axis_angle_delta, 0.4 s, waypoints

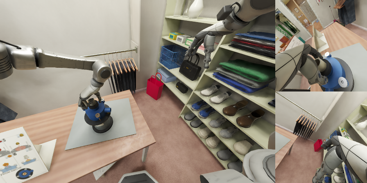R 499 -324 527, 0 0 -100, 100 0 0, 104, tips 9 -10 133, 25 112 135, 7 113 135, -11 113 131. L 540 214 258, 0 0 -100, 42 -91 0, 65, tips 12 -10 134, 26 -92 136, 7 -92 136, -11 -44 71. Base. Camera 139 -12 699, 73 -10 -68, -13 -99 0

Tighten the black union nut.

right position: -0.1 0.0 0.0; rotation: 0.97 0.23 0.01 0.1
left position: 0.0 -0.1 0.0; rotation: -0.06 0.01 -1.00 2.9; gripper: 5.5; thumb: 0.1 -0.7 0.0; index: 0.0 0.6 0.0; middle: 0.0 0.8 0.0; ring: 0.0 0.1 -0.1
base: 0.0 0.0 0.0
